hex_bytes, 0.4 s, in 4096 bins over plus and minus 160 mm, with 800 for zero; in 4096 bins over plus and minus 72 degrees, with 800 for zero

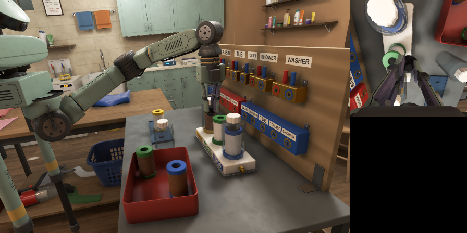R 106 240 709, -1 100 0, -98 -1 -21, 16. Base. Camera 435, -3 35 94, 100 9 0

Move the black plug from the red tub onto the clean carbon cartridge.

7AA6688328037FA77EFFC800800800
